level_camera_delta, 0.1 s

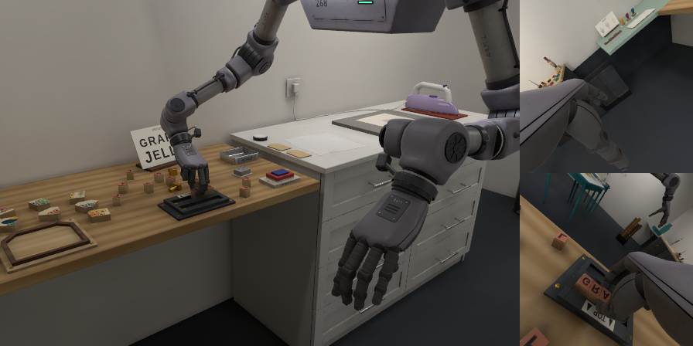R -181 503 1218, -2 100 -7, 65 -4 -76, 21, tips 15 28 124, 22 64 125, 5 64 125, -12 43 55, -28 40 51. L 169 377 570, 0 100 0, 79 0 61, 96, tips 15 12 123, 26 -105 124, 5 -106 125, -16 -106 122, -40 -102 103. Base. Camera 544, 0 35 94, 100 -1 0

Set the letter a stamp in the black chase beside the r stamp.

R500500501500500500485t501514496i499493498m500493497r500499500l500499501 L500500500t500500500 B500500500
